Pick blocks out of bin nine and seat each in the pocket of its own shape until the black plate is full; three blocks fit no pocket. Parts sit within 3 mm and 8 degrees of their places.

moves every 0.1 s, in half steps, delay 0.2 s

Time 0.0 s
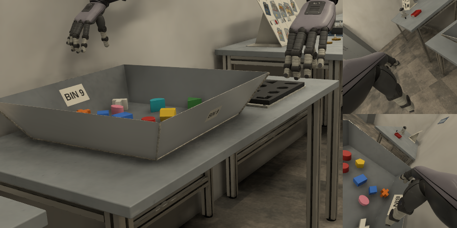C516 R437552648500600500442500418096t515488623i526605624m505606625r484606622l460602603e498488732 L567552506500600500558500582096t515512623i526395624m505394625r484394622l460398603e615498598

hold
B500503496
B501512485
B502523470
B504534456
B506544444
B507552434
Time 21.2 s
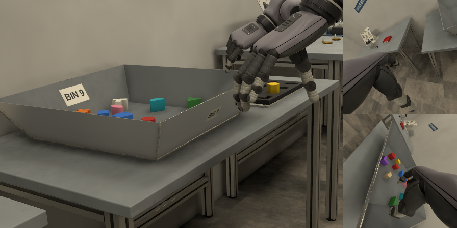C516 R545571625469590531418491443045t515505624i524588626m505543574r489540566l473538559e660531626 L540552442500600500600500509096t515512623i526395624m505394625r484394622l460398603e642526453

R417518402480482475500
R416526403481482474500
R422536408482484476500
R428546414484486477500
R448556439490490483500
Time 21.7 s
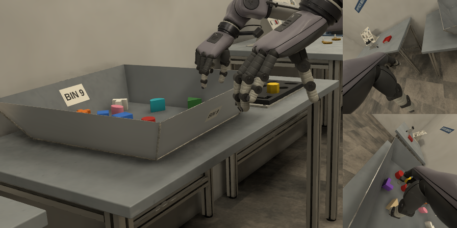C516 R522578595489599508429498430045t515505624i524588626m505543574r489540566l473538559e619534603 L540552442500600500600500509096t515512623i526395624m505394625r484394622l460398603e642526453

R469556463495494489500
R489538485
R499514498498500501500
hold
hold
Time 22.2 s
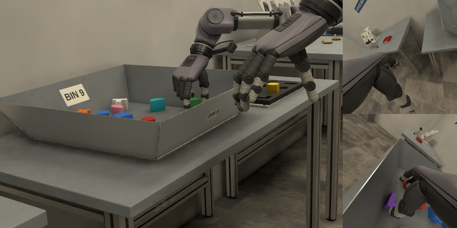C516 R512589583501600501434501425045t515505624i524588626m505543574r489540566l473538559e605529598 L540552443500600500600500509096t515512623i526395624m505394625r484394622l460398603e642526453

hold
hold
R500502500
hold
hold
hold
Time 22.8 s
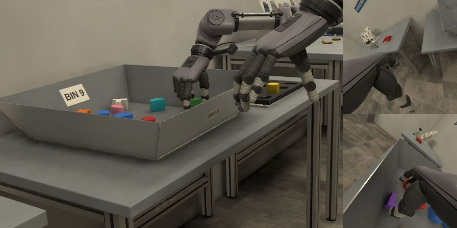C516 R512589583500600500434500425045t515505624i524588626m505543574r489540566l473538559e605530598 L540552443500600500600500509096t515512623i526395624m505394625r484394622l460398603e642526453

Rt500499500i500501500m500500501
Rt500496501i500505501m500501512
Rt500490500i501510500m500515535
Rt501486499i501515499m500537546
Rt501487498i501510499m500557536
Ri501507498m500546515
Rt500497499m500527501
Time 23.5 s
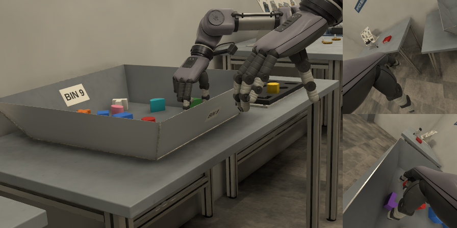C516 R512589583500600500434500425077t515493624i526602625m505568618r489540566l473538559e605530598 L540552443500600500600500509096t515512623i526395624m505394625r484394622l460398603e642526453

Rm500510499
hold
hold
hold
Rt500502501i500502499
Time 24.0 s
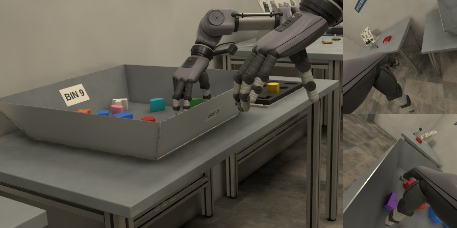C516 R512589583500600500434500425096t515488623i525601626m505606625r489540566l473538559e605530598 L540552443500600500600500509096t515512623i526395624m505394625r484394622l460398603e642526453

R502502499t500509502i500499500m500496500
R502504499t500512502i500496500m500493500
R502504499t500513501i500494499m500490500
Rt500510500i500496498m500489500
Rt500502499m500489500
Rt500502499m500495500
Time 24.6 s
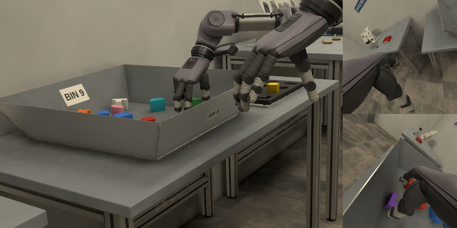C516 R512590583500600500434500425079t515502625i525593627m505597625r489540566l473538559e606530598 L540552443500600500600500509096t515512623i526395624m505394625r484394622l460398603e642526453

Ri500497500m500496500
R500504500t500504500m500499500
R498524501t499502500i500498500m500499500
R495544504t499505500i500496500m500496500
R495550504t500506500i500495500m500495500
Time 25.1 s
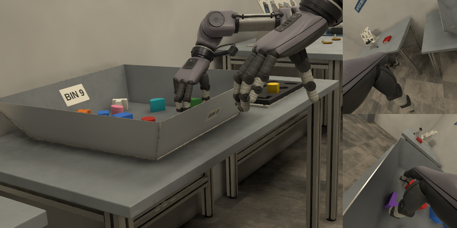C516 R512592583500600500434500425068t515506624i524589625m505589625r489540566l473538559e605529598 L540552443500600500600500509096t515512623i526395624m505394625r484394622l460398603e642526453

R498546504i500495500m500495500
R501528502t500505500i500495500m500495500
Rt500504500i500495500m500495500
R500500500t500504500i500495500m500495500
Rt500504500i500495500m500495500
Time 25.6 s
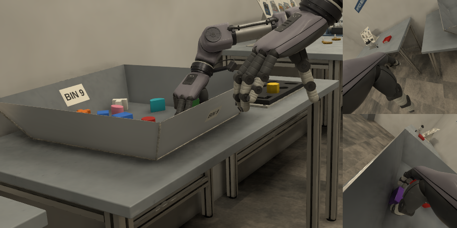C516 R512601583500600500434500425054t515513624i524582625m505582625r489540566l473538559e602528599 L540552443500600500600500509096t515512623i526395624m505394625r484394622l460398603e642526453

Ri500495500m500495500
Rt500503500i500495500m500495500
Rt500503500i500495500m500495500
Rt500499500i500495500m500498500
Rt500502500i500499500
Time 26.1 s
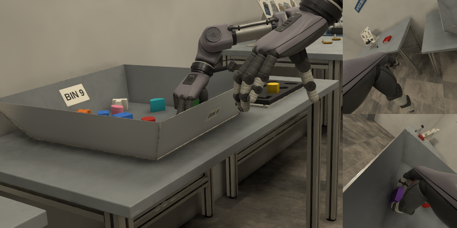C516 R512601583500600500434500425042t515517624i523575625m505575626r489540566l473538559e602528599 L540552443500600500600500509096t515512623i526395624m505394625r484394622l460398603e642526453

Rt501509499i500498499m500497499r500500499l500500499
Rt501515498i500496499m500494498r500500497l500500497
Rt501515498i500494499m500493498
Rt501515498i499492499m500492498r500500497l500500498
Rr500500497l500500498
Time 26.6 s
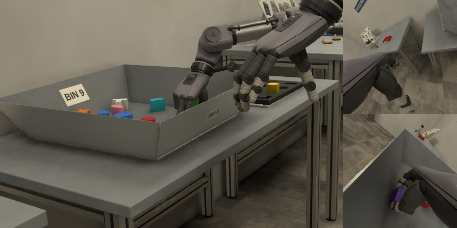C516 R512601583500600500434500425040t515519624i523574625m505573625r489540564l473538557e602528599 L540552443500600500600500509096t515512623i526395624m505394625r484394622l460398603e642526453

R500494500l500500498
R500466500r500500497l500500498
R502434503500502500500
R515410521500512500500t501515497r500501497l500501498
R532402541502522499500
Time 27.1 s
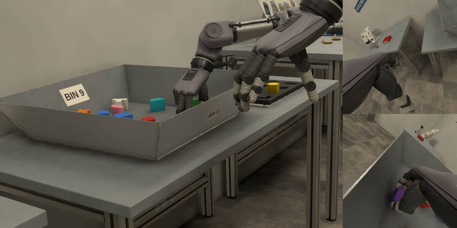C516 R512596583500600500434500425039t515519625i523573625m505573625r489540559l473538554e603529599 L540552443500600500600500509096t515512623i526395624m505394625r484394622l460398603e642526453

R551414564500534497500
R563432581499544498500r500501499l500501498
R571448592499548498500
R572460594500550500500
R574468597500554500500r500501499l500501500
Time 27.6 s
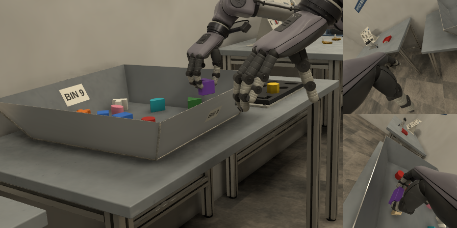C516 R525573601500600500413500450039t515519624i523573625m505573625r488542557l472539551e625535609 L540552443500600500600500509096t515512623i526395624m505394625r484394622l460398603e642526453

R576476598499554498500
R577480600499554498500
R578480602502554499500
R578482599502554499500
R578484599500554500500
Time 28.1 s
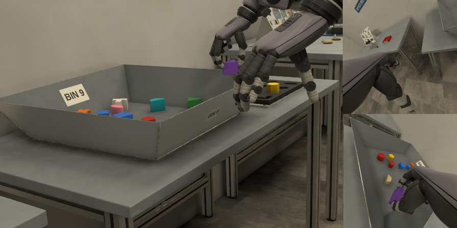C516 R543567624500600500400500493039t515519624i523573625m505573625r488543556l472540551e645533628 L540552443500600500600500509096t515512623i526395624m505394625r484394622l460398603e642526453

R576490598500554500500
R574502597500552500500
R565534584500546500500
R553570570500540500500
R537598545500528500500
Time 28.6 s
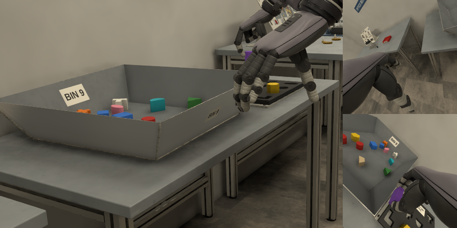C516 R565567653500600500410500544039t515519624i523573625m505573625r488543556l472540551e666506663 L540552443500600501600500509096t515512623i526395624m505394625r484394622l460398603e642526453

R524612527500516500500
R511602512500508500500
R502574503
R500544500
hold
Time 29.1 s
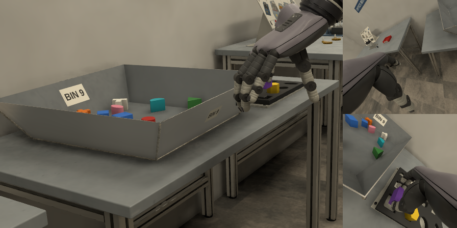C516 R571590660500600499417501556039t515519624i523573625m505573625r488543556l472540551e670515651 L540552442500600500600500509096t515512623i526395624m505394625r484394622l460398603e642526453

hold
hold
R498508501
R500514503498502501500
R501518502
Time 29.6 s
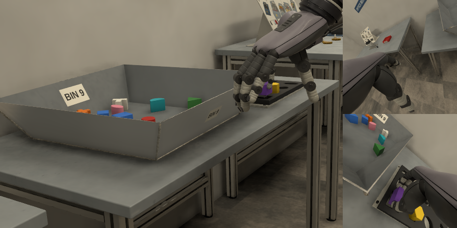C516 R571593660500600499417501556039t515519624i523573625m505573625r488543556l472540551e669518647 L540552443500600500600500509096t515512623i526395624m505394625r484394622l460398603e642526453

R500520500
R499522498
R500520500
R500512500
hold
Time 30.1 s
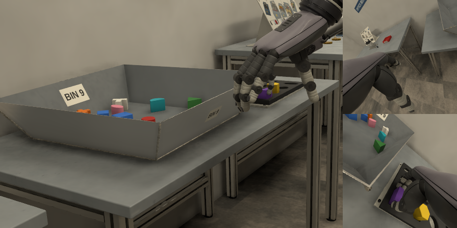C516 R571599660500600499418501557039t515519624i523573625m505573625r488543556l472540551e668521644 L540552442500600500600500509096t515512623i526395624m505394625r484394622l460398603e642526453

R500500500
hold
Rt500511498i500495499m500494499
R500500500t500504500i500498500m500498500
R500502500t500499500i500501500m500501500
hold
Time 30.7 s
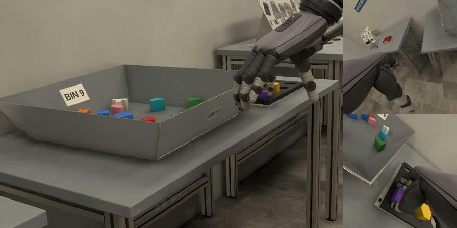C516 R571600660500600499418501557040t515519624i523573625m505573626r488543556l472540551e667521643 L540552443500600500600500509096t515512623i526395624m505394625r484394622l460398603e642526453

Ri500501500
Rt500499500i500501500m500501500
R500496500t500497500i500503500m500503500
R500468500t500494500i501506500m500507500r500499503l500499502
R498432501t500494500i501508500m500508500r500499505l500499504
R494402499500502500500r500499505l500499504
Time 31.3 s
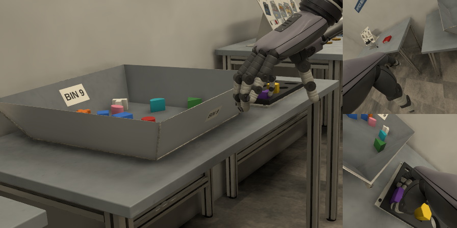C516 R571599660500600499418501557046t515515625i523576626m505576626r488543556l472540551e667521643 L540552442500600500600500509096t515512623i526395624m505394625r484394622l460398603e642526453

R486392491500504500500r500499506l500499504
R466398470500508500500r500499505l500499504
R445416454500514500500r500499504l500499503
R423454437500522500500l500499502
R409492428502524499500
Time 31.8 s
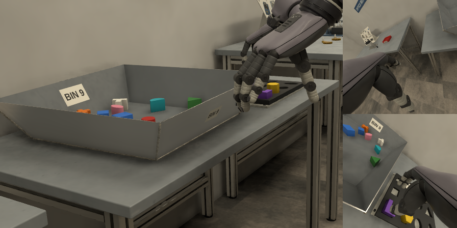C516 R566574657499600499421500561059t515510625i524583625m505583626r489541565l473538558e668513655 L540552443500600500600500509096t515512623i526395624m505394625r484394622l460398603e642526453

R403514420500526497500
R402520418500526497500
R402522418500526500500
R404522421501524502500
R408524423503524500500
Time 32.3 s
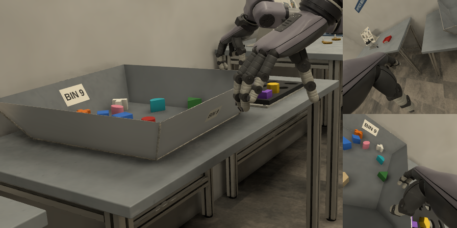C516 R542573637500600499437501578059t515510625i524583625m505583626r489540566l473538559e642535618 L540552443500600500600500509096t515512623i526395624m505394625r484394622l460398603e642526453

R408528426502524499500
R409534428500524500500
R414540431501524502500
R438546448501516502500
R462546468500510500500
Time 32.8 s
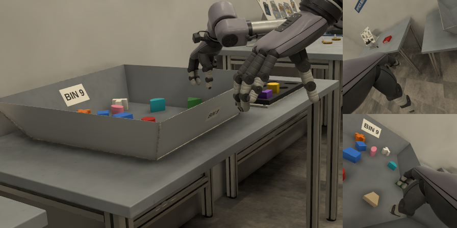C516 R517581617500600500456500590059t515510625i524583625m505583626r489540566l473538559e613532593 L540552442500600500600500509096t515512623i526395624m505394625r484394622l460398603e642526453

R485532486
R496512495498502501500
hold
R501500502
R500504503t500502500i500498500m500498500
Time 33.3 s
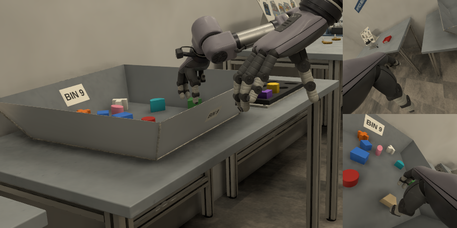C516 R510589610500600500463500593059t515510625i524583625m505583626r489540566l473538559e600526589 L540552443500600500600500509096t515512623i526395624m505394625r484394622l460398603e642526453

R501526502t500505500i500495500m500495500
R502550499m500495500
R502560499t500504500i500495500m500494500
R500552500t500504500i500495500m500494500
R500530500t500504500i500495500m500494500
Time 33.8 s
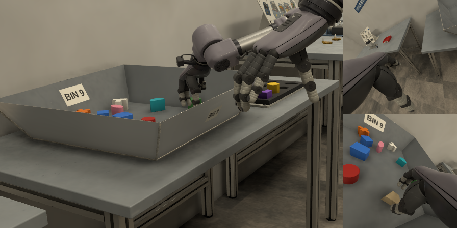C516 R510596610500600500463500593050t515514625i523579626m505579626r489540566l473538559e599525589 L540552442500600500600500509096t515512623i526395624m505394625r484394622l460398603e642526453

Rt500504500i499495500m500494500
Rt500504500i499495500m500494500
R501500502t500505500i499495500m500494500
Rt500505500i499494500m500494500
Rt500505500i499494500m500494500
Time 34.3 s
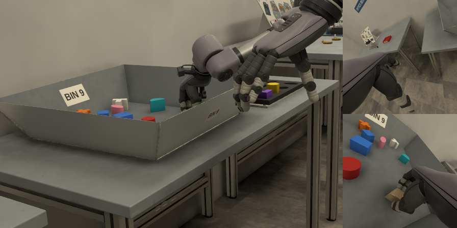C516 R510601610500600500463500593035t515520625i523571626m505569626r489540566l473538559e596524590 L540552443500600500600500509096t515512623i526395624m505394625r484394622l460398603e642526453

Rt500505500i499494500m500494500
Rt500506500i499494500m500494500
Rt500501499i499494499m500499499
Rt500505499i500498499m500497498
Rt501511497i500497498m500495497r500500499l500500499
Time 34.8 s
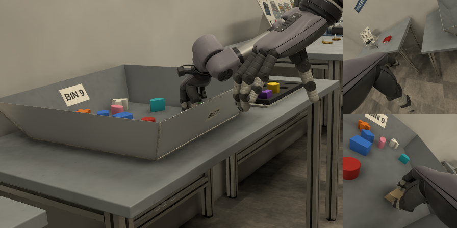C516 R510601611500600500463500593023t515525625i522563626m505562627r489540566l473538559e596524590 L540552443500600500600500509096t515512623i526395624m505394625r484394622l460398603e642526453

Rt502517496i500495498m500493497r500500497l500500497
Rt502517496i499493498m500492497
Rr500500497l500500498
R500494500r500500497l500500498
R500466500l500500498
